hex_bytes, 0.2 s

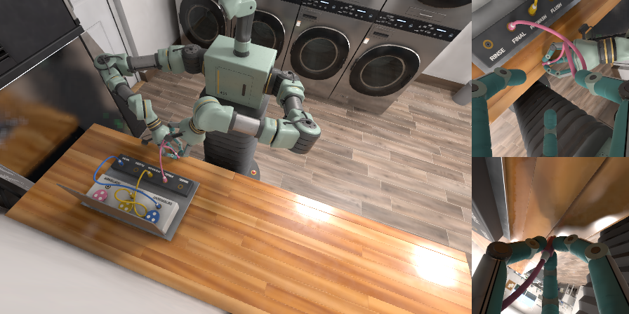R -209 837 520, 49 78 -40, 43 18 88, 9, tips 0 -14 145, 10 6 145, -11 6 145. L -146 641 457, -45 87 21, -79 -50 36, 66, tips 0 41 143, 36 -21 143, -35 -20 143. Base. Camera 866, 7 85 53, 100 -8 0

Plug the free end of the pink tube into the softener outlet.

800800800800800800F3C8008008008008008008008008008027F56768048097E6888800800800800800800800800800800800800
